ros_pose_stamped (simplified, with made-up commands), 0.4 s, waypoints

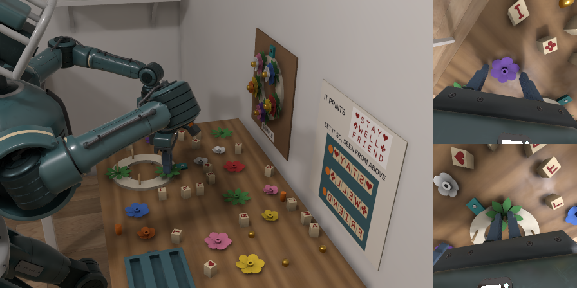R 420 57 36, 0 -1 -100, -54 -84 1, 13. L 459 286 23, -1 0 -100, 36 -93 0, 67. Base. Camera 28 -1060 753, 39 79 -48, 90 -43 1
right_pose: {position: {x: 0.4197, y: 0.0575, z: 0.0358}, orientation: {x: 0.960, y: -0.279, z: -0.001, w: 0.003}}
right_gripper: {position: 0.0134}
left_pose: {position: {x: 0.4589, y: 0.2860, z: 0.0231}, orientation: {x: 0.983, y: 0.185, z: -0.003, w: 0.000}}
left_gripper: {position: 0.0669}
base: {forward: 0.0000, left: 0.0000, turn_left: 0.000}

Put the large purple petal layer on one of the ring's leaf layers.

right_pose: {position: {x: 0.4194, y: 0.0572, z: 0.0230}, orientation: {x: 0.960, y: -0.279, z: -0.001, w: 0.002}}
right_gripper: {position: 0.0098}
left_pose: {position: {x: 0.4587, y: 0.2860, z: 0.0133}, orientation: {x: 0.983, y: 0.185, z: -0.003, w: 0.000}}
base: {forward: -0.0001, left: 0.0001, turn_left: 0.000}
